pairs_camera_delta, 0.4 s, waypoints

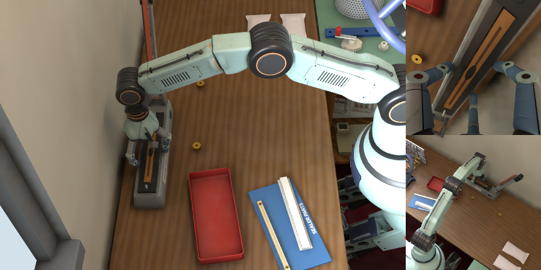R -157 39 1589, 8 63 77, -100 3 8, 85, tips 0 -50 147, 44 25 147, -43 25 147. Base. Camera 1317, -8 -63 -77

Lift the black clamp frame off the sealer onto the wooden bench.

position x=+1 y=+1 z=+1 rotation rx=+0.0 ry=-0.1 rz=+0.1 grip=-11 thumb thumb_x=+0 thumb_y=+9 thumb_z=+0 index index_x=-7 index_y=-3 index_z=+0 middle middle_x=+7 middle_y=-4 middle_z=+0 | base forward=+0 left=+0 turn_left=+0.0
